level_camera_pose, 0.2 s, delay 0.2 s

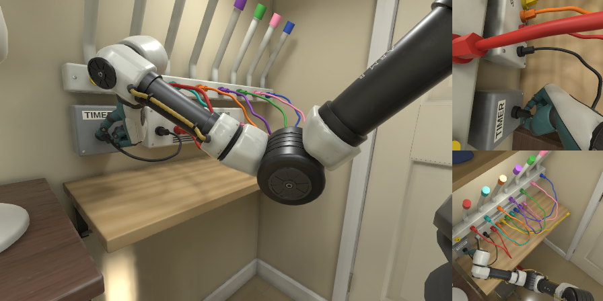R -278 77 504, -89 42 17, 44 73 52, 3, tips 14 35 125, 16 61 127, 6 45 63, -10 43 56, -22 42 51. Base. Camera 979, 1 20 98, 100 -3 0
R430519376411542517544573552003t500500500i500500500m500500500r500500500l500500500 B500500500

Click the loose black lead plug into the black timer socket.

R431519375411542517544573552000t503522492i504476490
